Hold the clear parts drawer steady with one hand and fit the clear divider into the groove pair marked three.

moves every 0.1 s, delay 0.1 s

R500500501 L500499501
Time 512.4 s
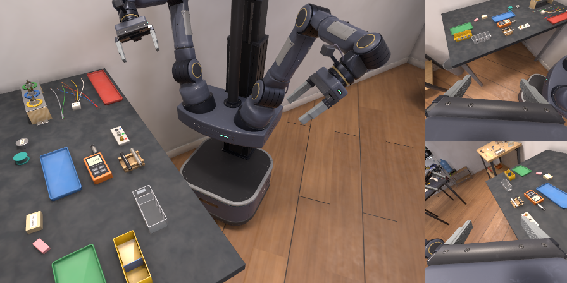C542 R432611491532554422405523477110e455590602 L550617416428568488495512599110e578585500

R500498501 L500497501
R500493501e500493500 L500493501e500493500
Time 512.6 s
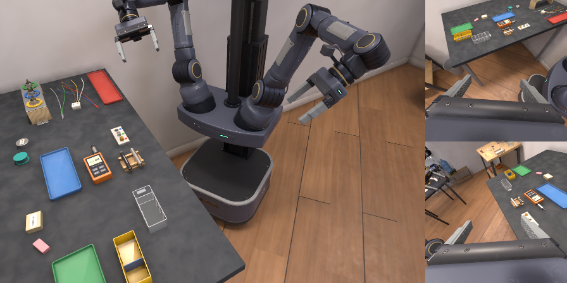C542 R432611491532554422405523477110e455590602 L550617416428568488495512599110e578585500

R500486501e500486500 L500487501e500486500
R500480501e500481500 L500480501e500481500
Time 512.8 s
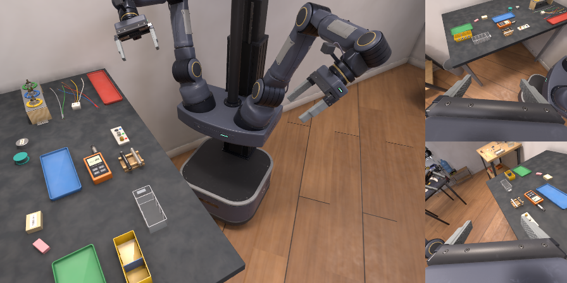C542 R432609491532554422405523477110e455589602 L550615416428568488495512599110e578584500

R500476501e500480499 L500476500e500480499
R500474500e500479499 L500474500e500479499
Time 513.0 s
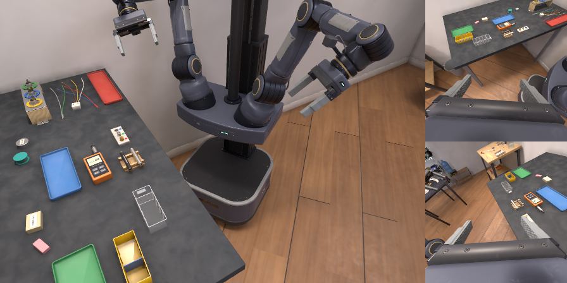C542 R432604491532554422405523477110e455585602 L550610416428568488495512599110e578580500

R500478500e500479500 L500477501e500479500
R500478501e500479500 L500478501e500479500
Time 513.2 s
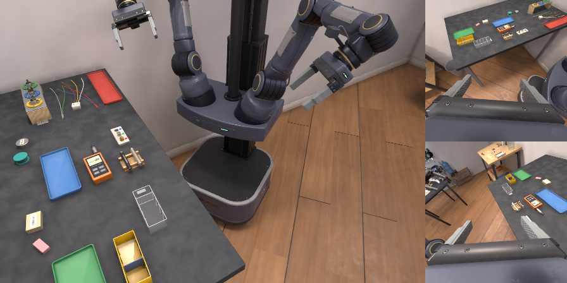C542 R432598491532554422405523477110e455580601 L550605416428568488495512599110e578575499

R500478501e500479500 L500478501e500479500
R500478501e500479500 L500478501e500479500
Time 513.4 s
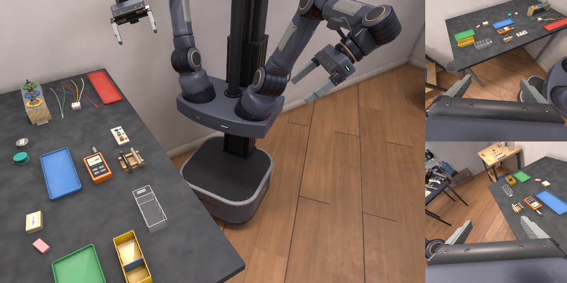C542 R432594491532554422405523477110e455575601 L550600416428568488495512599110e578571499

R500480501e500480500 L500479501e500480500
R500480501e500481500 L500480500e500480500
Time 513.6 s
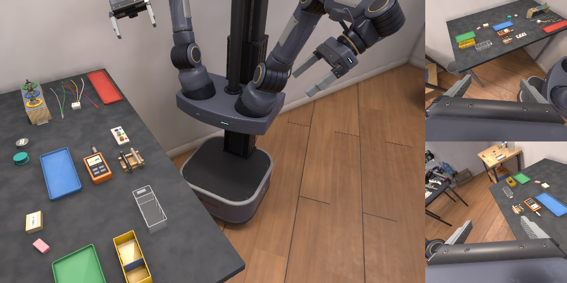C542 R432589491532554422405523477110e455571601 L550596416428568488495512599110e578566499

R500480501e500480500 L500480500e500480500
R500480501e500480500 L500481501e500480500
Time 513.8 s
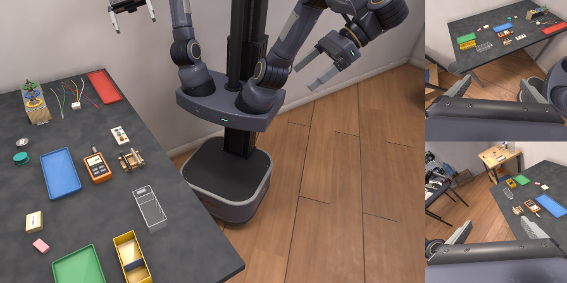C542 R432583491532554422405523477110e455564601 L550590416428568488495512599110e578560499

R500482501e500480500 L500481501e500480501
R500480501e500480500 L500479501e500480500
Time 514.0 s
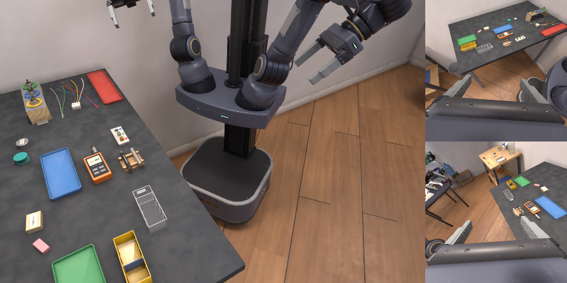C542 R432580491532554422405523477110e455562601 L550587416428568488495512599110e578557499

R500481500e500480500 L500481501e500480500
R500485500e500480501 L500486501e500479501
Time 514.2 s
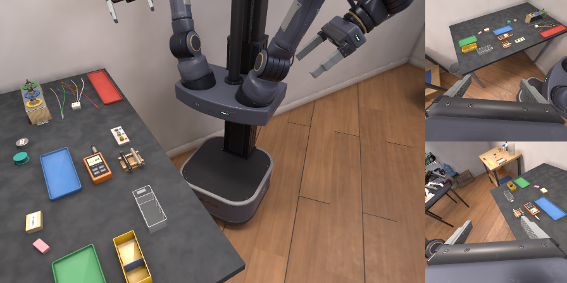C542 R432576491532554422405523477110e455557601 L550582416428568488495512599110e578553499

R500493501e500488501 L500493501e500487501
hold
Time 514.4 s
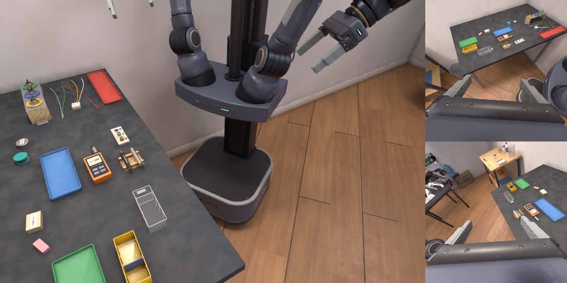C542 R432573491532554422405523478110e455552602 L550580416428568488495512599110e578547500

hold
hold
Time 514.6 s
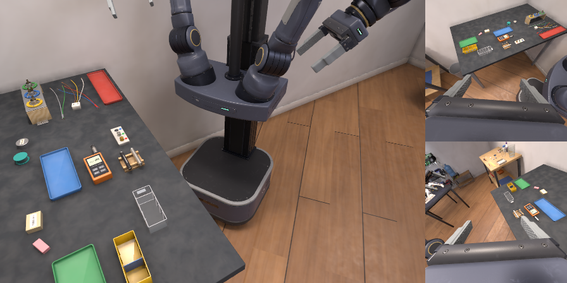C542 R432574491532554422405523478110e455552602 L550580416428568488495512599110e578547500

hold
R500500500500500500497 L499499500500500500491
R500504495 L494503499500499499500
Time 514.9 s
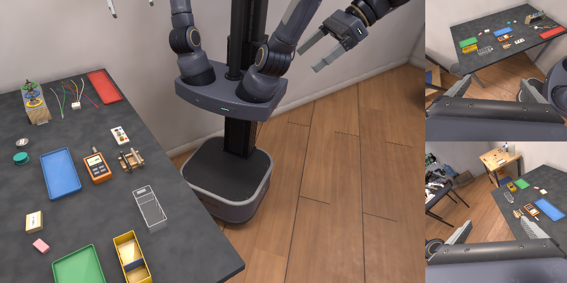C542 R432573491532554422405523478110e455552602 L550580416428568488495512599110e578548500

R501510488499499501494 L486508496501498499482
R501517478499498501500 L475514493501497498500
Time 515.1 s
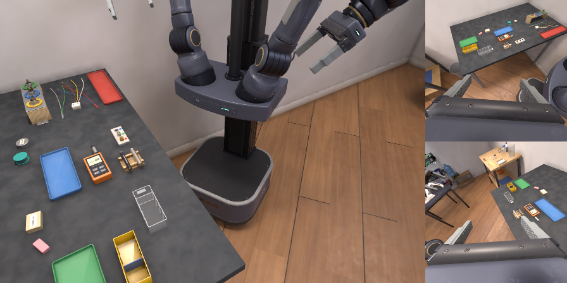C542 R432575489532554422405523477104e455552601 L548581416428569488494512599110e578547500

R501524468499498502497 L465520490502496497473
R501529463499497502500 L459524488502495496500
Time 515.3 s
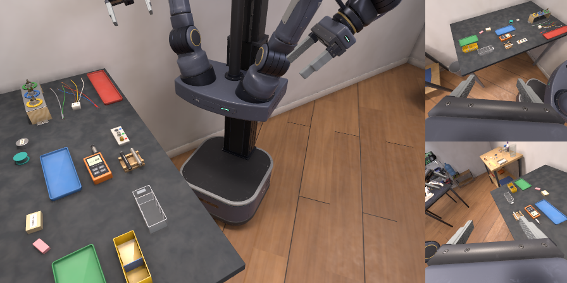C542 R433579483532554422405522476101e452551598 L542585414430570487492511599087e578548500

R502531460498497502500 L456526487502495496492
R502531460498498502500 L456527487502495496500
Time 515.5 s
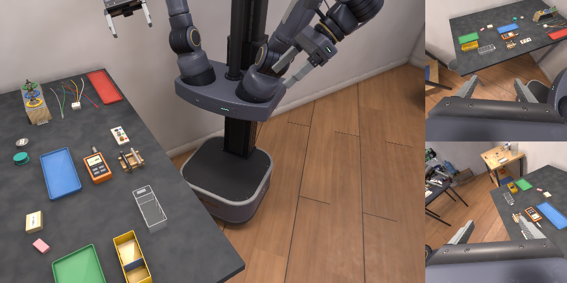C542 R433586475534554423406520473101e448549592 L533591411433572486489509599076e578548498

R502532459498497503495 L455528487503494496491
R502532459499497503500 L455528487503494496500
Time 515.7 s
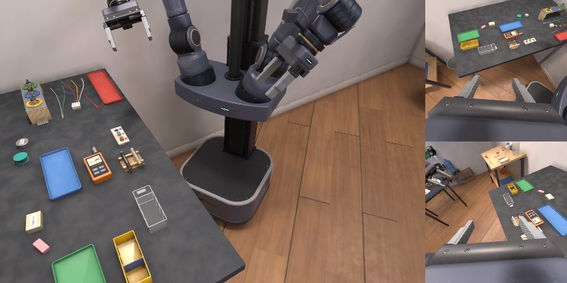C542 R433593466534554423406518471096e443548585 L523597408435575485485507599067e577548495

R502533459499497502497 L455527487502494496491
R502532461498498502500 L457527487502495496500
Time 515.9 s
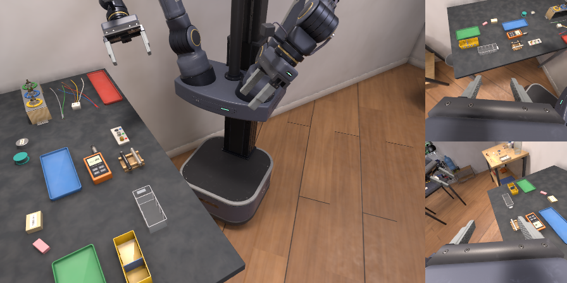C542 R434600456535554424407516468093e438547575 L513603405439577484481505598058e576549489

R502531461498498503497 L457528488502495496491
R502531461498497503500 L457528487502494496500
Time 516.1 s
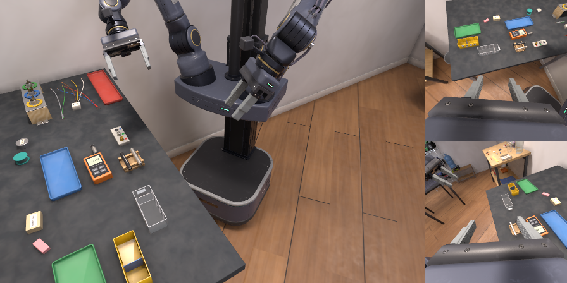C542 R434608447536554424407514466090e434548565 L503609402442579483478504597049e573551483

R503532461498497502497 L457528487502494496491
R503533461498498502500 L458529487502494496500
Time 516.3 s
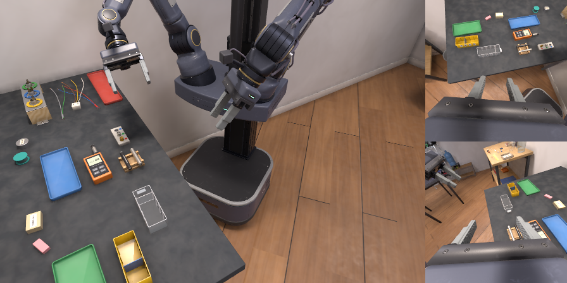C542 R435617436537554424408511463087e428552550 L491618398446582482473503596038e565554473

R503532461498498502497 L458529488502494496491
R503532461498497502500 L459529488502495496500
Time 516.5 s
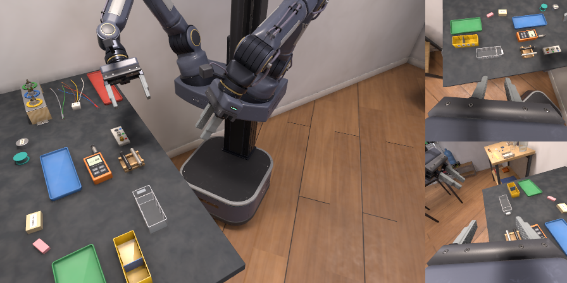C542 R435622430537554424408510462084e426554545 L484623396448584481470502595031e562555470

R504533461498497502497 L458530488502495496491
R504534461498498503500 L459532487502494496500e460522475
